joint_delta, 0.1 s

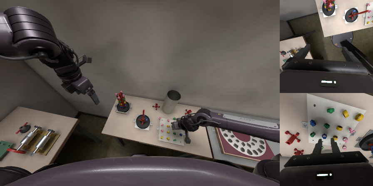R joints 56 71 -99 118 -40 -35 116, 360 -267 67, 25 3 -97, -8 100 1, 29. L joints 152 49 -136 124 -75 33 124, 393 240 405, 0 0 -100, -50 -87 0, 110. Torso joints 852. Base. Camera 130 -2 757, 62 -1 -78, -2 -100 0

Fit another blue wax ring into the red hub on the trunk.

R518490469487506488555500 B500500500
